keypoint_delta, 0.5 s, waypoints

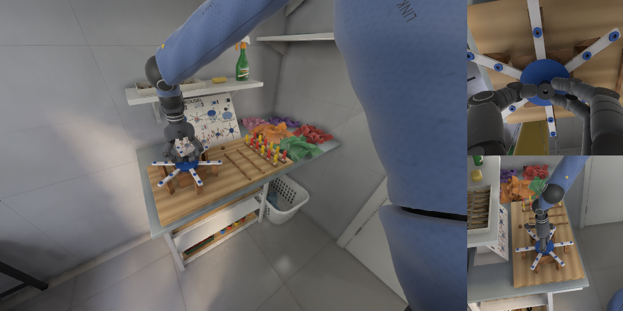R -203 402 537, 2 100 0, 94 -2 35, 20, tips 0 -24 158, 15 19 160, -15 19 160. Base. Head -10 35. Camera 516, 0 58 82, 100 0 0

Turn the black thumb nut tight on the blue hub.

R500498500514499506486500494t500504498i500498499m500497499 B500500500 E501500
